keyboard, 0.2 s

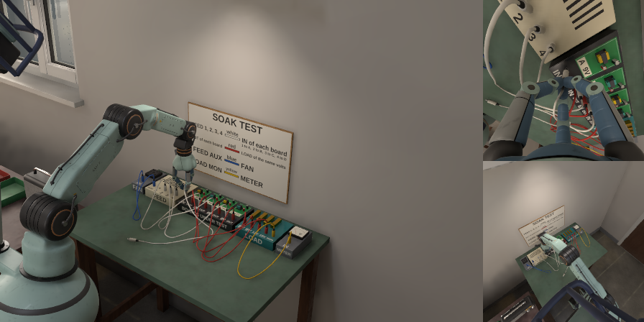R -197 1027 1801, 0 100 0, 100 0 -9, 1, tips 0 -8 146, 7 4 146, -10 5 148. Base. Camera 1131, 1 45 89, 100 -3 0

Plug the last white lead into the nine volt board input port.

> d1 f2 w1 x1
